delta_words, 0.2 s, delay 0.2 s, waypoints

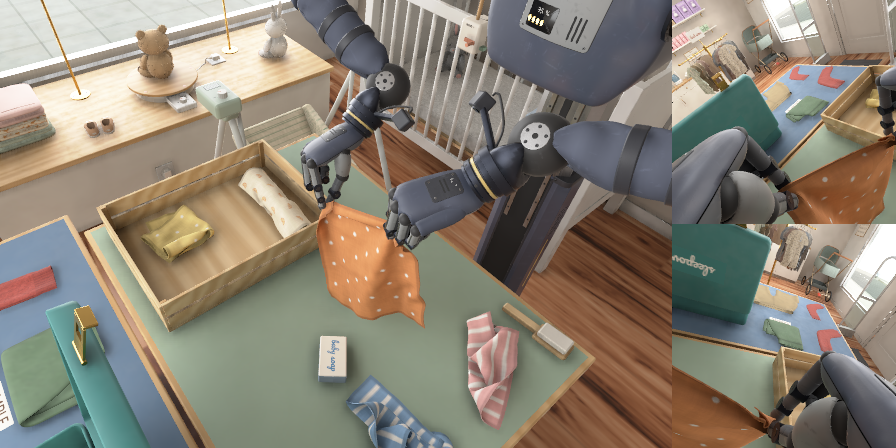R -4 566 593, -5 95 -30, -94 -15 -30, 0, tips 14 36 124, 18 49 125, 6 45 62, -10 43 56, -22 42 51. L 102 486 449, -21 97 13, 95 18 26, 0, tips 14 -41 125, 17 -52 126, 6 -45 63, -10 -43 56, -22 -42 51. Base. Camera 1604, 2 72 69, 100 -3 0

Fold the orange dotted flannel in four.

R right 22 down 32 near 25 tipnear 13 ccw 5 tipright 5t503518494i502482492m500500501r500500500l501498502 L left 2 up 25 away 9 ccw 4t503480492i503521491m500501501r500500500l501500500 B499500501
